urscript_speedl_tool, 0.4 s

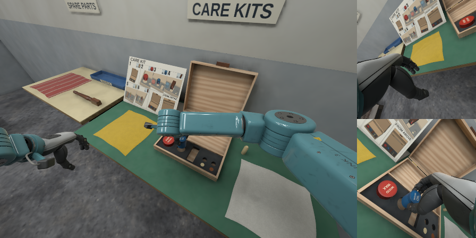R 14 447 353, 0 100 0, 50 0 86, 32, tips 16 24 124, 25 71 125, 6 71 125. L -350 401 244, 0 100 0, 0 0 -100, 61, tips 15 -9 124, 24 -85 125, 6 -85 125. Base. Head 0 43. Camera 1335, 0 68 74, 100 0 0

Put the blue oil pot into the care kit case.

speedl(in_tool([0.003, -0.002, 0.029, 0.00, 0.00, 0.00]), a=5) # right
rq_move(209) # right
set_thumb([0.000, 0.000, 0.000]) # right
set_index([0.000, 0.000, 0.000]) # right
set_middle([0.000, 0.000, 0.000]) # right
speedl(in_tool([0.000, 0.000, 0.000, 0.00, 0.00, 0.00]), a=5) # left
rq_move(91) # left
set_thumb([0.000, 0.000, 0.000]) # left
set_index([0.000, 0.000, 0.000]) # left
set_middle([0.000, 0.000, 0.000]) # left
set_base([0.000, 0.000, 0.000])
set_head([0.00, 0.00])
